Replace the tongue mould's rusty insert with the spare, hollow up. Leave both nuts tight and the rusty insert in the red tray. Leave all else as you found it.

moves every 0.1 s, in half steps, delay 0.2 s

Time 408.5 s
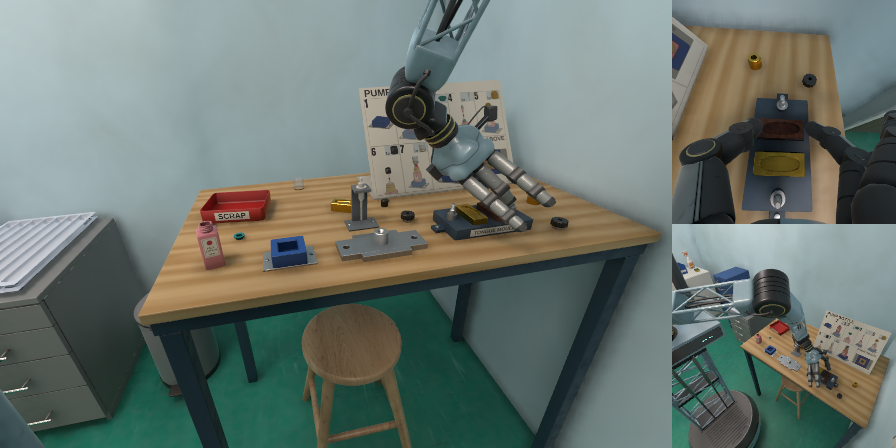C527 R578568409568572514520500402058t500458676i530625657m500540678r470625657e553423339

R499514497
R501512498
R500508500
hold
hold
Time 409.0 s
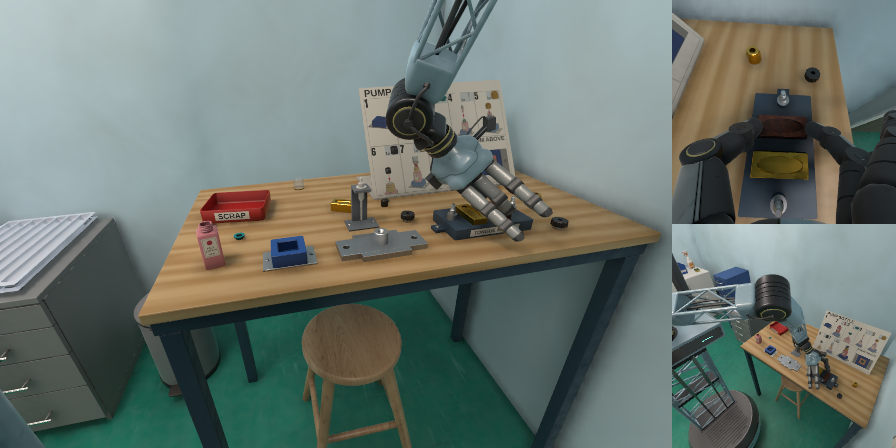C527 R578572409568572514520500402058t500458676i530625657m500540678r470625657e553426339

hold
Rt500504500m500496500
Rt500507500m500493500
Rt500510500m500490500
Rt500506499i500499501m500491498
Rt500518495i500494505m500470490r500497503
Rt500532488i500493506m500451477r500493506
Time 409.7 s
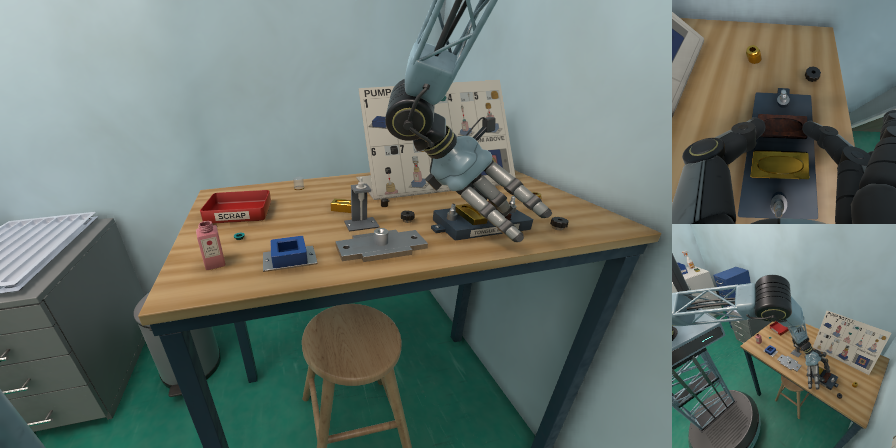C527 R577572409568572514520500402049t500463676i530625657m500536679r470625657e553426339

Rt500537485i500492506m500444471r500491508
Ri500492506r500492506
Ri500492506r500492506
Ri500492505r500493505
Ri500492505r500497502
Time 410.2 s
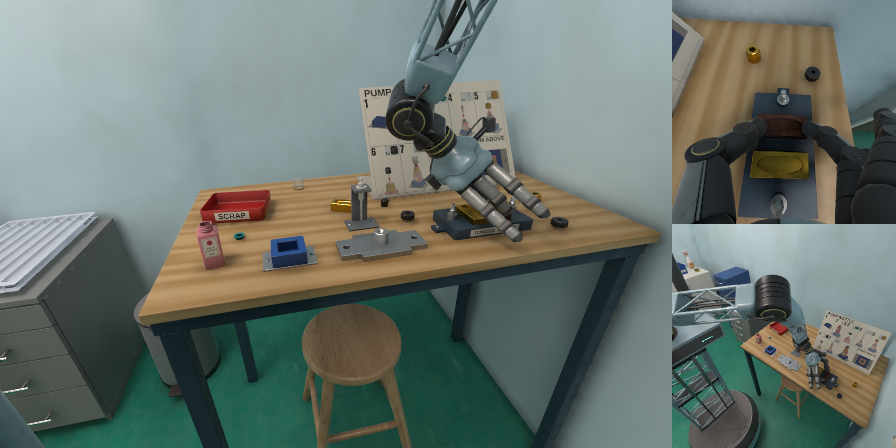C527 R577572409568572514520500402049t500464676i530615665m500536678r470614666e553426339

Ri500492505
Ri500492505
R500496500i500492505
R500488500i500492504
R500476500
